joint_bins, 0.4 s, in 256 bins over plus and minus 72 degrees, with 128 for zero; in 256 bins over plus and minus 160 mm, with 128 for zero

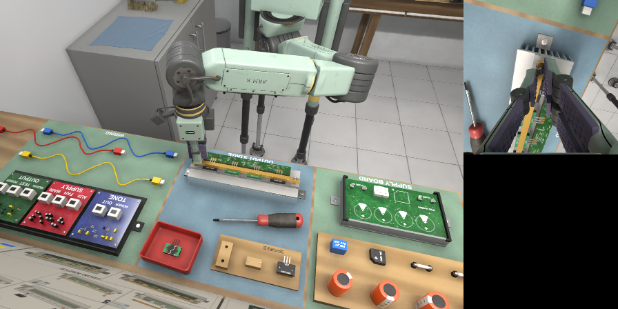R joints -45 106 74 102 71 101 9, 693 -70 77, 0 0 -100, -94 -35 0, 8. Torso joints 537. Camera 1102 182 622, -61 -24 -75, -36 93 -1

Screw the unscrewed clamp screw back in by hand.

129 128 129 126 128 128 220 0 128
